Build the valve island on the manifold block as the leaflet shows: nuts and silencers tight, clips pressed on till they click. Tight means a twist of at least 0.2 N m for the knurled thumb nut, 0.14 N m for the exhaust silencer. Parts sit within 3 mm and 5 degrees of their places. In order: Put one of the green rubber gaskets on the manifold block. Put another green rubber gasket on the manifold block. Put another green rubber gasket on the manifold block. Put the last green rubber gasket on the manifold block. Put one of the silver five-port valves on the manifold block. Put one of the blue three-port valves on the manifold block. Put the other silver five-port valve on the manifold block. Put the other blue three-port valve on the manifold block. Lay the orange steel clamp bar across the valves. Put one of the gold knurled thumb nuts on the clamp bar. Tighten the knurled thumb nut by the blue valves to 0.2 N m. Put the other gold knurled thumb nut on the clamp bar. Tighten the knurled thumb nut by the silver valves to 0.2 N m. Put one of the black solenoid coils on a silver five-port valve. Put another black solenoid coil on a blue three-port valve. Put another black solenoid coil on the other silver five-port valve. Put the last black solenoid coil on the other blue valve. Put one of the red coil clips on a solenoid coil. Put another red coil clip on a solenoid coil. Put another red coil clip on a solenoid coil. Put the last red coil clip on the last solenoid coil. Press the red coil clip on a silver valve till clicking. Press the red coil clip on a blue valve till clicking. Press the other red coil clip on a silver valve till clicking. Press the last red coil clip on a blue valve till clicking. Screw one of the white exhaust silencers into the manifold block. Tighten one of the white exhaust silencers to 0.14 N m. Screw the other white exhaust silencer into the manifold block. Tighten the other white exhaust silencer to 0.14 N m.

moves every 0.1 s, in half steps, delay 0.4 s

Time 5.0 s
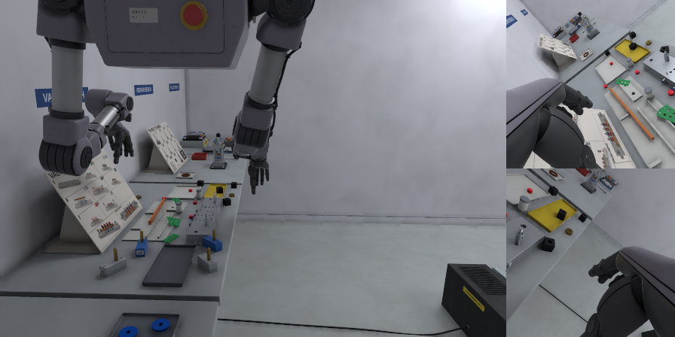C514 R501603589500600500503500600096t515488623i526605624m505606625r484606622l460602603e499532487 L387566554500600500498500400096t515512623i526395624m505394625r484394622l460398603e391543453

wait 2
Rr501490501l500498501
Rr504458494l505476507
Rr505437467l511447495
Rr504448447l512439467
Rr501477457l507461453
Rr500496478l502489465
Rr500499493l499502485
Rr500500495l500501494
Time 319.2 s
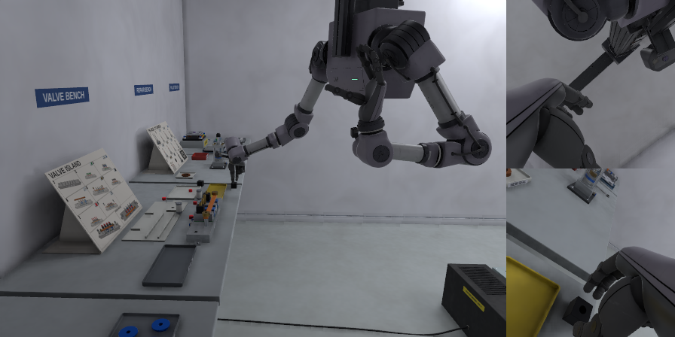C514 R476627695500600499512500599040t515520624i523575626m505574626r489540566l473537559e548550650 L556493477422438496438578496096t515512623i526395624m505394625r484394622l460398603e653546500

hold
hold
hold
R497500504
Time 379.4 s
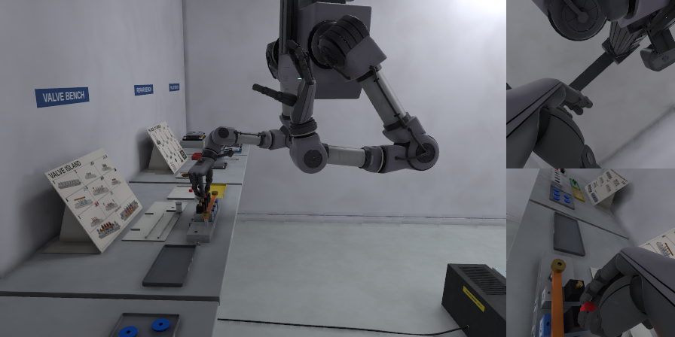C514 R453606576503599489448492415009t514534624i521557626m505559625r488543555l472541551e540557623 L511493460422438496438578496096t515512623i526395624m505394625r484394622l460398603e608546484

R498504496504498500500t503513497
R497510495510498497500
R497512495508500498500
R499512498504500500500
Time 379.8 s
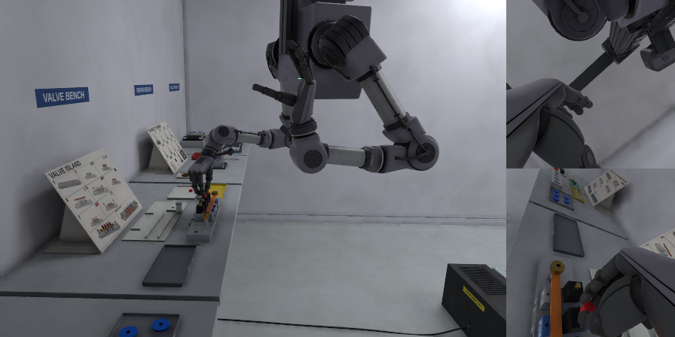C514 R453605576503599489448492415009t514534624i521557626m505559625r488543555l472541551e540556623 L511493460422438496438578496096t515512623i526395624m505394625r484394622l460398603e608546484

hold
hold
hold
hold
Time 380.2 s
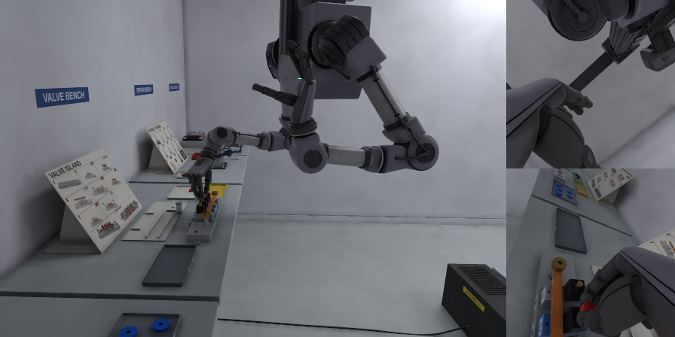C514 R453607576505600494448497415009t515534625i521557626m505559625r488543555l472541551e540558618 L511493460422438496438578496096t515512623i526395624m505394625r484394622l460398603e608546484

R500502500
R498506501499502498500
R498508501
R500506500
R500504500
hold
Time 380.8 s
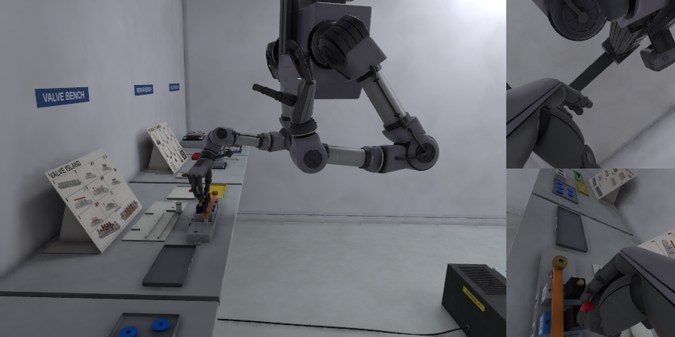C514 R453607576504600494448498414009t515534625i521557626m505559625r488543555l472541551e540558618 L511493460422438496438578496096t515512623i526395624m505394625r484394622l460398603e608546484

Rt501513496i499492497
hold
R500502500
R500506500
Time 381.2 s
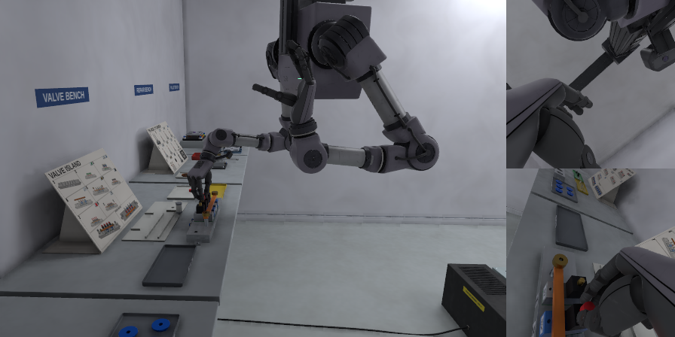C514 R453609576505600494448498415009t515534625i521557626m505559625r488543555l472541551e539559617 L511493460422438496438578496096t515512623i526395624m505394625r484394622l460398603e608546484

R502508499
R502506499
hold
hold
